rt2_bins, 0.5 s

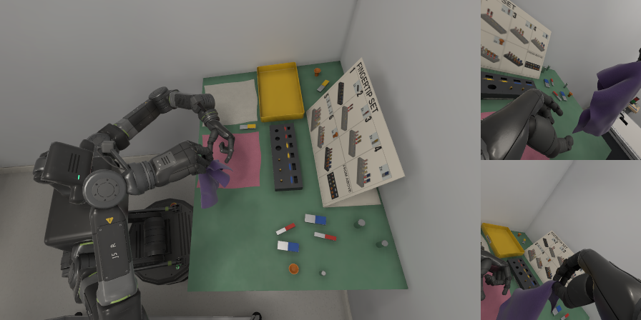R 526 -65 344, 39 15 -91, 85 33 42, 0, tips 16 42 122, 23 56 124, 6 56 124, -10 42 56, -22 42 51. L 541 43 151, -39 -87 -31, -91 41 1, 25, tips 15 -19 124, 15 -75 126, 6 -44 75, -10 -40 66, -21 -39 59. Base. Camera 641 -347 846, -4 46 -89, 97 -20 -14

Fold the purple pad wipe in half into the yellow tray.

0 128 128 130 127 128 136 255 128 128 128 128 128 128 128 128 128 128 128 128 128 128 128 127 120 127 111 134 124 187 128 128 128 128 128 128 128 128 128 128 128 128 128 128 128 128 128 128
